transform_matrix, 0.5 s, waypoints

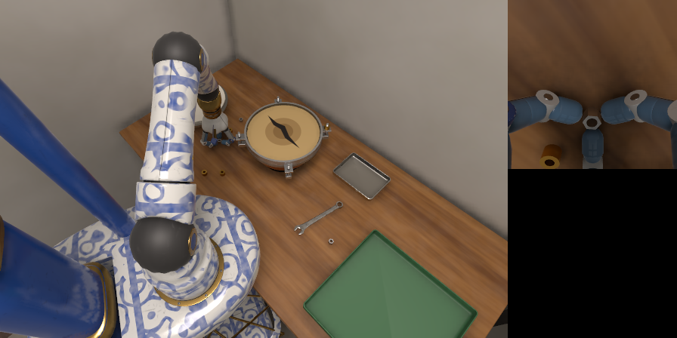R 245 471 763, -1 0 -100, -68 73 0, 19, tips 0 -18 132, 15 8 132, -15 9 132. Base. Camera 172 -254 1642, 14 54 -83, 93 -35 -7
matrix: -0.730 -0.684 -0.008 0.245 -0.684 0.730 -0.001 0.471 0.007 0.005 -1.000 0.763; gripper: 0.019; thumb: 0.000 -0.018 0.132; index: 0.015 0.008 0.132; middle: -0.015 0.009 0.132
base: 0.000 0.000 0.000

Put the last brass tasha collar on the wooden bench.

matrix: -0.818 -0.575 -0.008 0.247 -0.575 0.818 0.000 0.471 0.007 0.005 -1.000 0.794; gripper: 0.024; thumb: 0.000 -0.020 0.132; index: 0.017 0.009 0.132; middle: -0.017 0.010 0.132
